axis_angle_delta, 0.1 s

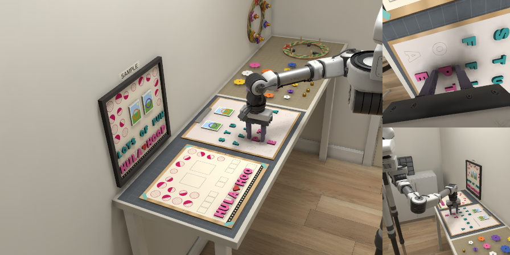R 623 -114 14, 0 0 -100, 100 1 0, 44. Base. Camera 135 1134 929, 44 -72 -54, -87 -48 -7

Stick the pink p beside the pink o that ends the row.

position: 0.0 0.0 0.0; gripper: 2.4
base: 0.0 0.0 0.0
